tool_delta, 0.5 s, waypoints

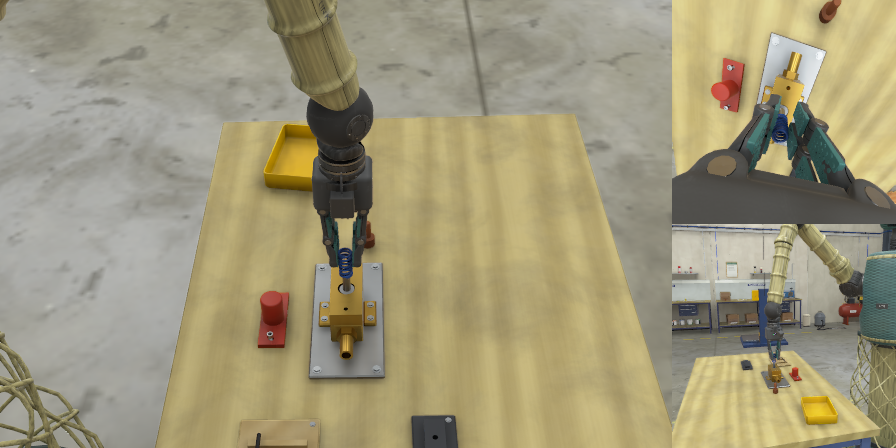R -28 890 993, -1 100 0, 100 1 -3, 20. Base. Camera 1026, -3 65 76, 100 5 0

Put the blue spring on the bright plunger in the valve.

R501500503500500500495 B500500500
